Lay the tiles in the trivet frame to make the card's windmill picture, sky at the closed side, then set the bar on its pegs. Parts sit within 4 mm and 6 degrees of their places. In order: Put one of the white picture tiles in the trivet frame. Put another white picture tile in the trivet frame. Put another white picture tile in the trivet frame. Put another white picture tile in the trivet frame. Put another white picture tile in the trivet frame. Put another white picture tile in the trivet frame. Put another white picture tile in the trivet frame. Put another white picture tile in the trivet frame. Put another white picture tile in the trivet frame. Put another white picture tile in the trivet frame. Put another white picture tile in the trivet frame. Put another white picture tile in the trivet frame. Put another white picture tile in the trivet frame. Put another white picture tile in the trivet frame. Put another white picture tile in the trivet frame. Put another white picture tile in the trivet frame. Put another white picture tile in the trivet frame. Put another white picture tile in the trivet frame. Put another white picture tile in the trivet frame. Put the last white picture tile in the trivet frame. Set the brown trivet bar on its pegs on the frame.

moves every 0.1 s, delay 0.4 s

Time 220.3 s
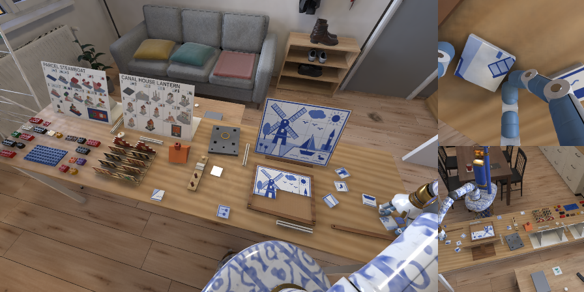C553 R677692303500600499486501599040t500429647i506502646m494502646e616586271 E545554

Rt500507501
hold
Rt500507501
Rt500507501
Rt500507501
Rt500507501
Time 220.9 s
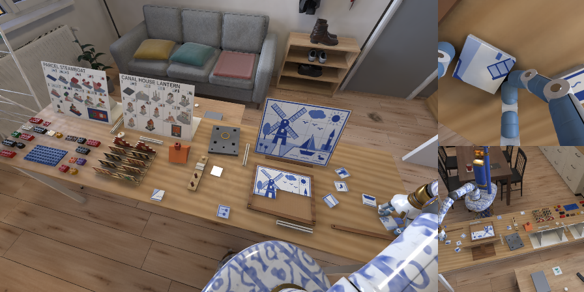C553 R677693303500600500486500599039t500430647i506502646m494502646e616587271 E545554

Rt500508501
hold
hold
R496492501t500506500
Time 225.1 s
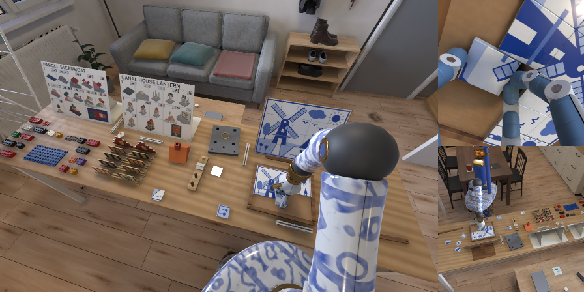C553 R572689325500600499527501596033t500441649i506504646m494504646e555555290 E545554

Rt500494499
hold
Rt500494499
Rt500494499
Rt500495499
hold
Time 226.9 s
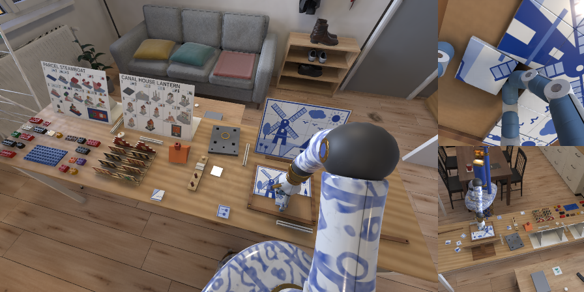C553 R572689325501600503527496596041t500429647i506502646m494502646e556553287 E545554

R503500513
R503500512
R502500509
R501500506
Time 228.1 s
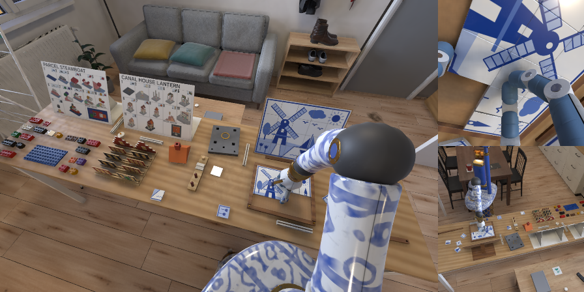C553 R575686332504599514527486595041t500428647i506502646m494502646e557553287 E545554

R452493515498480500500e472500501
R442497518497472500500
R438498520496467500500
R438499520496463499500
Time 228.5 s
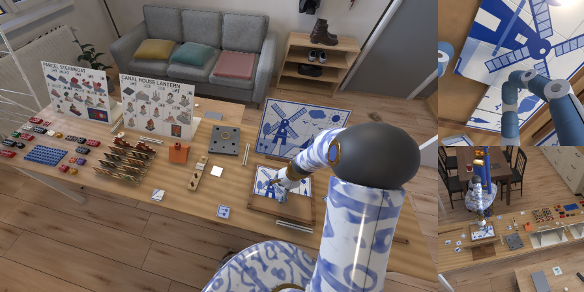C553 R568681333503599514521486597041t500428647i506502646m494502646e552550284 E545554

R437500520496461499500
R436500520496460499500
R437501520497461498500
R437502520498462498500
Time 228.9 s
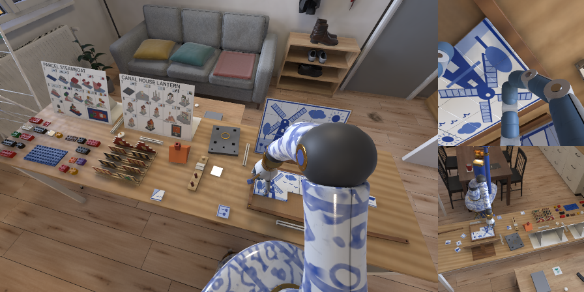C553 R542681341498600509474491596041t500428647i506502646m494502646e540553287 E545554

R438502519498465498500
R445505517498472498500
R453508514499479498500
R468512510500487499500
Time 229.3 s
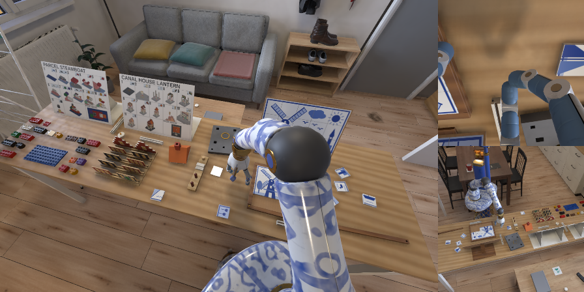C553 R518681349498600503430497571041t500428647i506502646m494502646e533559291 E545554

R482513505501493500500e487516504
R493509502
hold
hold
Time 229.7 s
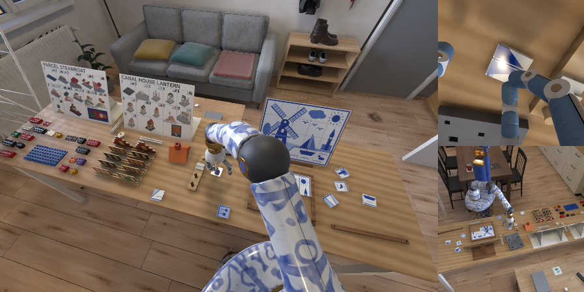C553 R495684356501600499408502538041t500428647i506502646m494502646e522573297 E545554

hold
hold
hold
R501499501
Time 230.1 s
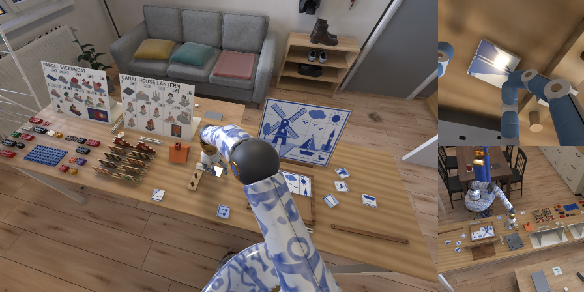C553 R493687357501600500407501536041t500428647i506502646m494502646e520575298 E545554

hold
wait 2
R496506503
R492511505499499499500
R494513504
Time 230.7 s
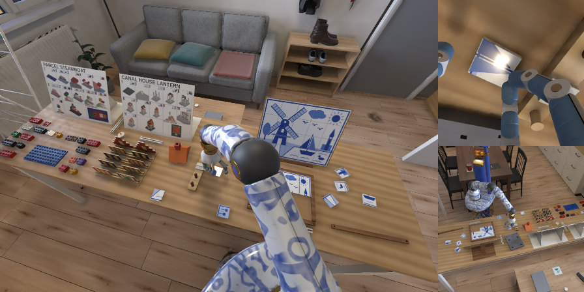C553 R494687357501600500407501536041t500428647i506502646m494502646e520575298 E545554

R498511501
R500507500
R500505500
hold
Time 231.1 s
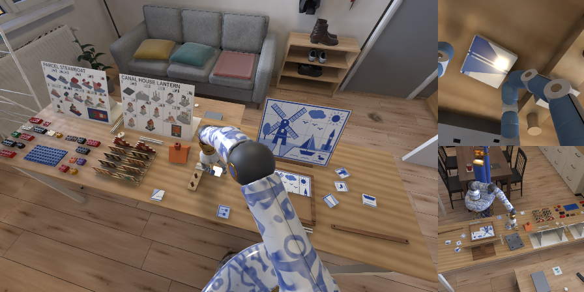C553 R492690358502600499406502535041t500428647i506502646m494502646e519579299 E545554

Rm505499498
hold
hold
Rt500507501
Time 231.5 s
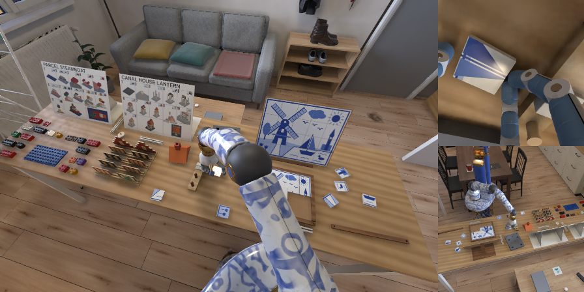C553 R491693359502600499406502535040t500428647i506502646m494502646e518582300 E545554

hold
Rt500507501
Rt500507501
Rt500507501
Rt500507501
Rt500507501
Ri495499498
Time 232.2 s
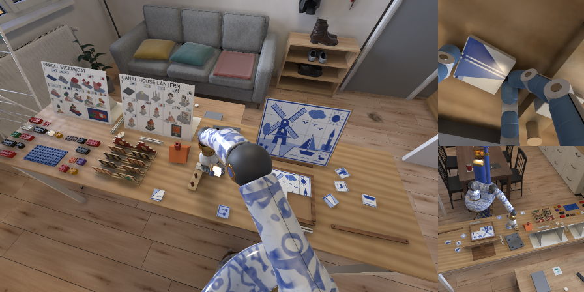C553 R491693359502600499406502535035t500436648i506502646m494501646e518582300 E545554

Rt500506500m504499498
Rt500506500
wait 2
R504491498500501500500
R511481495500503500500
R528475487500509500500
R545476480500517500500
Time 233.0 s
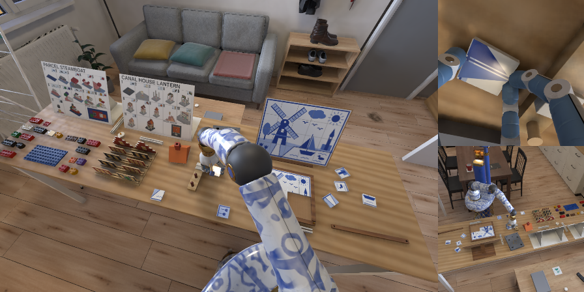C553 R491692359502600499406502535033t500440648i506503646m494503646e518582300 E545554

R557482476500523500500
R561490473499527500500
R563495472499531500500
R563497471499533500500e521478487
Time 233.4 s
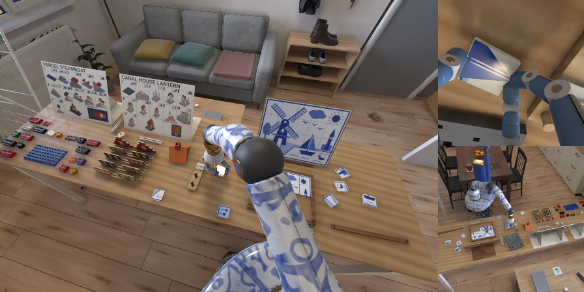C553 R503684354501600500412501547033t500441648i506504646m494504646e524569295 E545554

R564498471499534500500
R563499472499534499500
R564500472499533499500
R563500472499532500500
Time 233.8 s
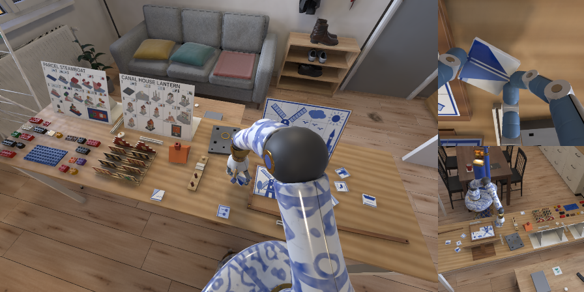C553 R528681342500600499441501580033t500441648i506504646m494504646e535557289 E545554

R563500472499531500500
R562501473500529500500
R556503475500524499500
R548505480499518499500
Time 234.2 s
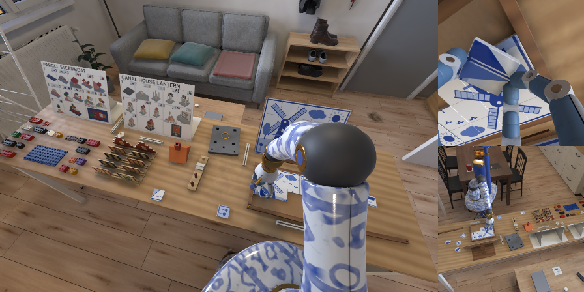C553 R552681331500600499480501598033t500441648i506504646m494504646e543552286 E545554

R533509488499511500500
R520512496500505500500
R509509499500502499500
hold
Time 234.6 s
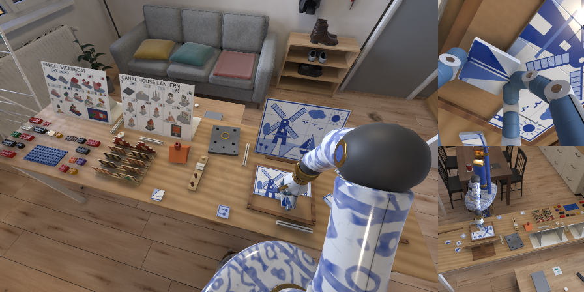C553 R577682320499600499519501598033t500441648i506504646m494504646e555549283 E545554

hold
hold
R500501503
R500503506e497505505
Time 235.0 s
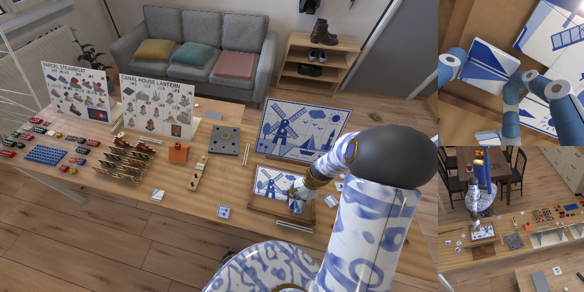C553 R584685318499600498527502596033t500441648i506504646m494504646e562552285 E545554

R501505507e497506506
R501505507
R501505505
R500504503
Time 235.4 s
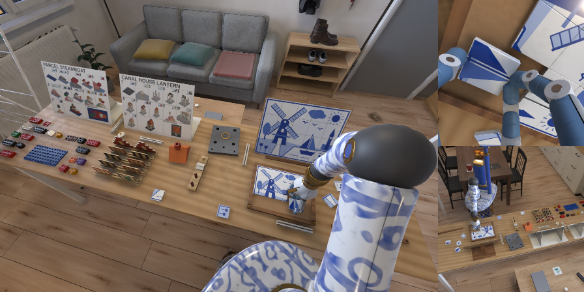C553 R584686319500600498527502596033t500441648i506504646m494504646e562552286 E545554

R498503502
R497502501
R498502500
R499502499
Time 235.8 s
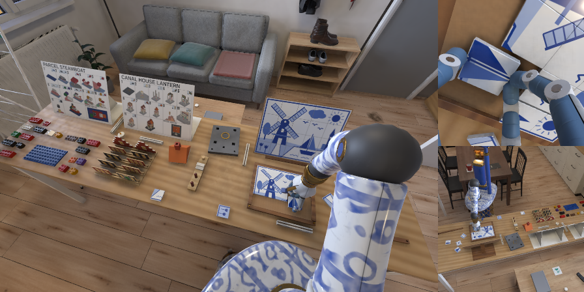C553 R585688321500600498527502596033t500441648i506504646m494504646e561555288 E545554

R500502500
R500501500
hold
hold
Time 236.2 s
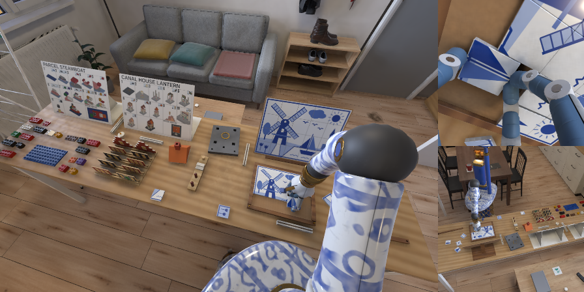C553 R584689321500600498527502596033t500441648i506504646m494504646e561556289 E545554

Rt500494499i496498498m504498498
hold
Rt500494499
Rt500494499
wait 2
Rt500498500
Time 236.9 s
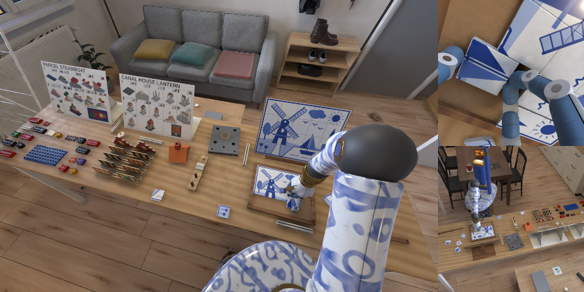C553 R584689322500600498527502596035t500437648i506503646m494503646e561556289 E545554

Rt500498500
Rt500498500
hold
hold
R500497498505500499500
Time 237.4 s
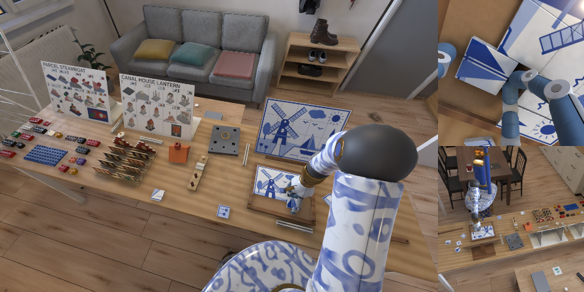C553 R584689322500600498527502596040t500430647i506503646m494503646e561556289 E545554

R501493498510499498500
R502491501511500497500
R503493505509500497500
R503496509505500499500
R503498512502500500500
R503499513
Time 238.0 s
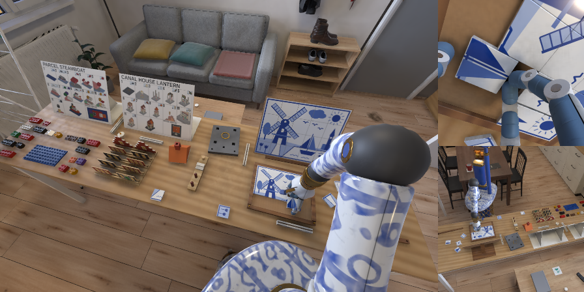C553 R584687322502600508526492596040t500429647i506502646m494502646e564552285 E545554

R503500513
R502500509
R501500506
hold
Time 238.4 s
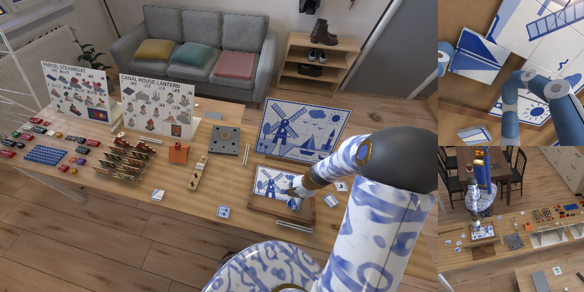C553 R585686325504599514526486595041t500429647i506502646m494502646e565551284 E545554

R500500501t500499500
Rt500500499
Rt500501500
Rt500501500
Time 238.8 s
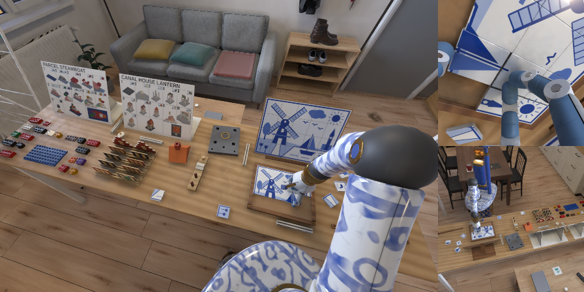C553 R586686329504599514526486595041t500429647i506502646m494502646e564553285 E545554

R499499497
R499497494
R505490497500499500500
R514485502500495500500
R531487509498481500500
R546493514497465500500
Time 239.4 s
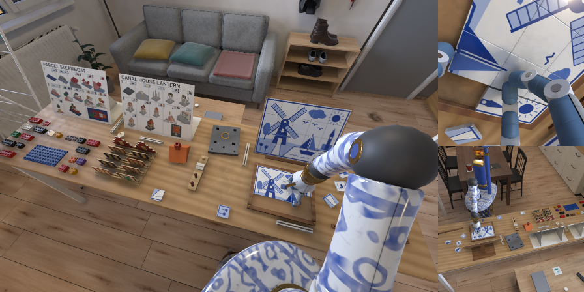C553 R586686329504599514526486595040t500429646i506502646m494502646e564552285 E545554

R551498516496455500500
R549499515496451499500e540522502
R545499514497450498500e535523503
R542500513497450498500e532525502
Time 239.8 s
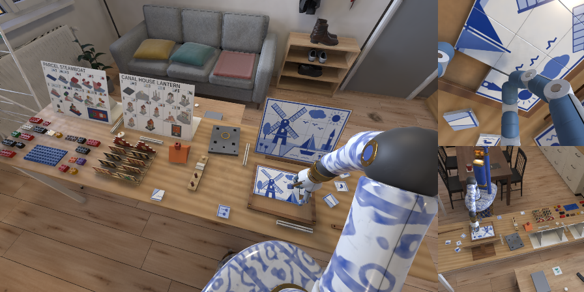C553 R595681331501599513507487599040t500429646i506502646m494502646e573553282 E545554

R541500512498451497500e529526502
R542500513498450497500
R543501514499450496500
R544503514500452496500
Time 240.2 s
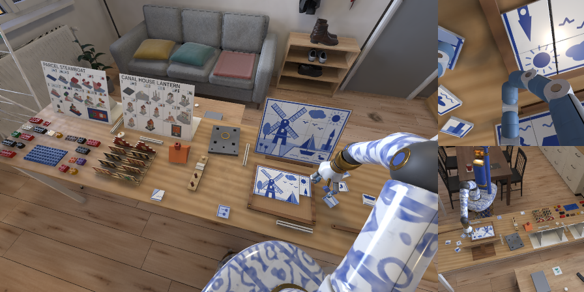C553 R613680336495600507447492585040t500429646i506502646m494502646e586560283 E545554

R544505514500456496500
R541507513501462496500
R530511509501474497500
R518513506501486498500
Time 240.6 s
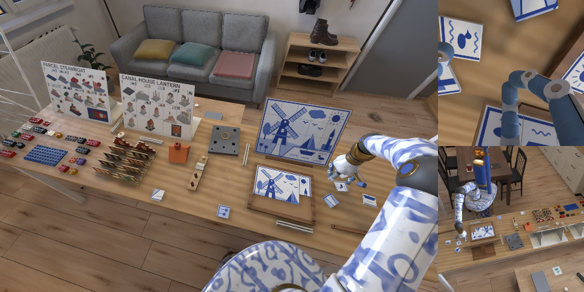C553 R631681341497600500404497527040t500429646i506502646m494502646e598573283 E545554

R508509504
hold
hold
R499500500
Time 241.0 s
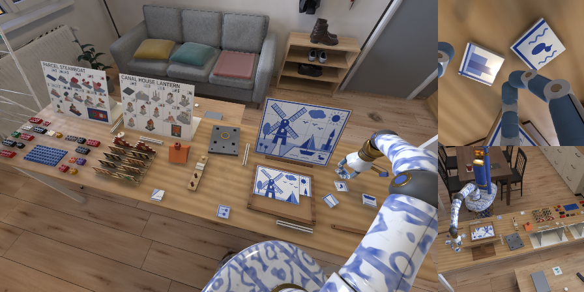C553 R648684346501600500404500473040t500429646i506502646m494502646e606588284 E545554

R499501501
R495503505
R491505508
R491507508
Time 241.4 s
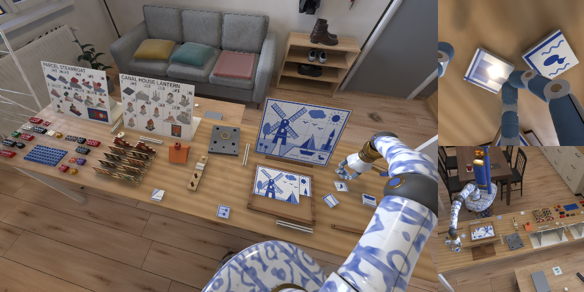C553 R650686347502600500405502469040t500429646i506502646m494502646e607591285 E545554

R493507506
R496509503
R499510501
R500507500
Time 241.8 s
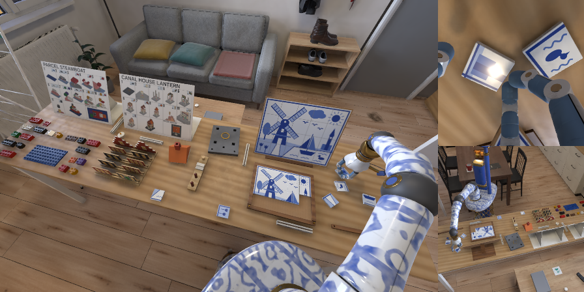C553 R648688349502600500405502469040t500429646i506502646m494502646e606593287 E545554

R500504500
hold
hold
hold
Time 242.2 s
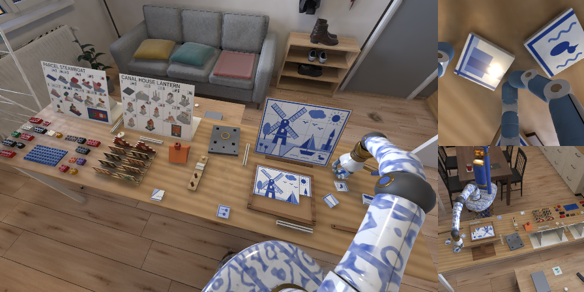C553 R647692350502600500405502469040t500429646i506502646m494502646e605595288 E545554

hold
Rt500507501
hold
Rt500507501
Rt500507501
Rt500507501
Rt500507501
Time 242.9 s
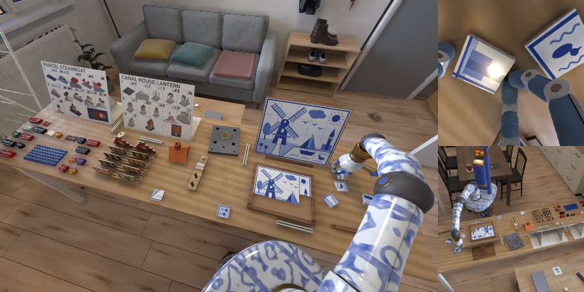C553 R647692350502600500405502469039t500431647i506502646m494502646e605596288 E545554

Rt500507501
Rt500507500
hold
hold
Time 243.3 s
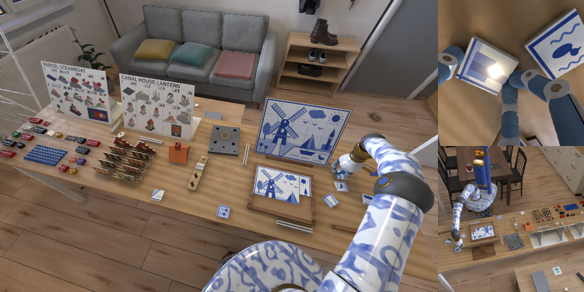C553 R647692350502600500405502469034t500439648i506502646m494502646e605596288 E545554

hold
R496491496500502500500
R490481492500506500500
R479474484500521500500
R468476477500536500500
R463482473500545500500
R463489472500548501500e471458496
